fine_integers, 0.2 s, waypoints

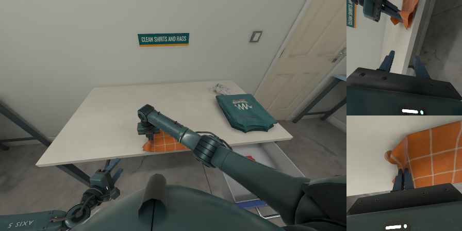R 523 70 833, 8 4 -100, 0 -100 -4, 4. L 372 213 846, 89 -28 -36, -38 -1 -93, 51. Base. Head -7 43. Camera 112 -10 1381, 73 -9 -68, -12 -99 0
52275,6977,83270,-31002,4,-1252,398,37239,21331,84608,-13988,16760,-12606,5063,0,0,0,-1204,7494

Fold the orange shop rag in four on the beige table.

52251,6810,84136,-30891,10,-1261,563,37238,21337,84580,-13974,16750,-12611,5064,-1,1,1,-1221,7502
